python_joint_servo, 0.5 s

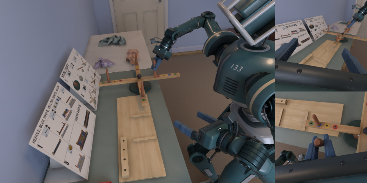R joints 47 105 -42 136 -87 53 16, 379 -329 231, 53 23 -82, 38 -92 -1, 14. L joints -6 29 36 142 -76 71 -43, 337 208 309, 54 -84 -7, -82 -51 -25, 110. Torso joints 380. Base. Camera 519 696 786, -3 -82 -57, -99 9 -8
right.servo_j([0.823, 1.832, -0.728, 2.369, -1.517, 0.921, 0.274])
right.gripper.move(0.014)
left.servo_j([-0.108, 0.502, 0.625, 2.485, -1.321, 1.248, -0.751])
left.gripper.move(0.110)
torso.move(0.380)
base.move(0.000, 0.000, 0.000)

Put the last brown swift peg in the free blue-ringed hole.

right.servo_j([1.043, 2.305, -1.266, 2.409, -1.194, 0.649, -0.337])
right.gripper.move(0.000)
left.servo_j([-0.110, 0.501, 0.625, 2.485, -1.322, 1.248, -0.752])
